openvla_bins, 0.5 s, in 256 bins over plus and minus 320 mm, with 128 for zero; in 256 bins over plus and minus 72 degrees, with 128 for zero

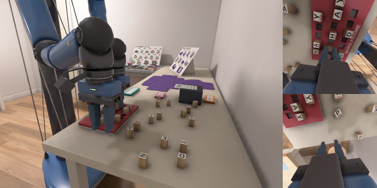R -103 84 390, -2 95 32, 94 13 -33, 30. L -100 39 620, -2 94 33, -94 -13 32, 17. Base. Camera 289, 2 -95 -32

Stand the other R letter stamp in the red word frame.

128 128 128 128 128 128 81 128 133 129 128 128 128 0 128 128 128
